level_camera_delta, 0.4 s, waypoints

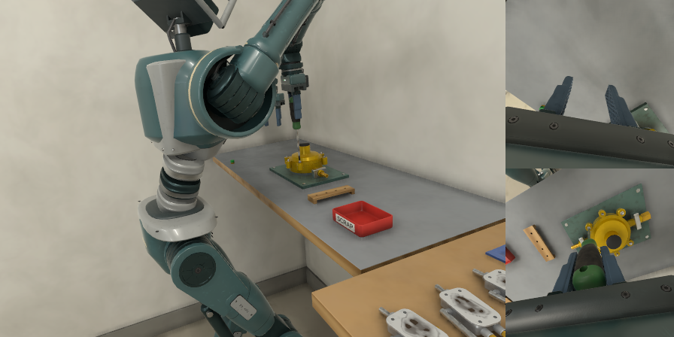R 117 162 1078, 2 100 1, -18 0 98, 33. L 57 245 1456, 0 100 0, 84 0 -54, 50. Base. Camera 380, -3 29 96, 99 11 0

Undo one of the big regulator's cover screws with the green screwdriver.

R500508500500485500467 L500500500 B500500500
